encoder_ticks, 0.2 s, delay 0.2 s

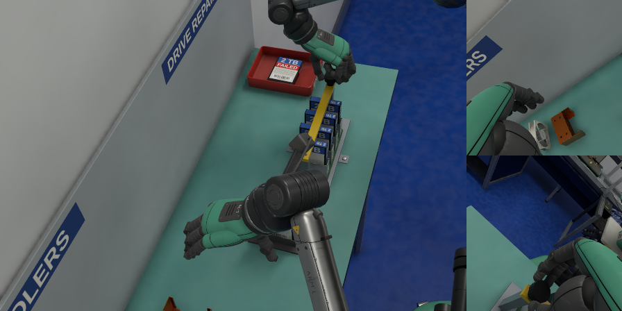R joints -51 143 46 68 128 -115 -170, 489 -332 148, -1 0 -100, -99 -15 1, 24, tips 15 25 125, 24 63 126, 6 64 125, -10 40 66, -21 39 60. L joints 92 53 -51 110 68 -99 46, 523 212 273, 0 0 -100, -100 0 0, 96, tips 15 12 123, 21 -106 124, 4 -106 125, -13 -107 122, -28 -104 102. Torso joints 222. Camera 304 638 1044, 27 -59 -76, -94 -32 -9
1466,3676,2569,2823,3509,739,119,24,15,25,125,24,63,126,6,64,125,-10,40,66,-21,39,60,3100,2654,1463,3294,2817,918,2570,96,15,12,123,21,-106,124,4,-106,125,-13,-107,122,-28,-104,102,222

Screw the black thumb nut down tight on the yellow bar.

1464,3598,2563,2779,3703,829,527,6,16,37,122,23,59,124,6,58,123,-10,40,62,-20,40,56,3100,2654,1464,3295,2817,917,2571,96,15,12,123,21,-106,124,4,-106,125,-13,-107,122,-28,-104,102,222
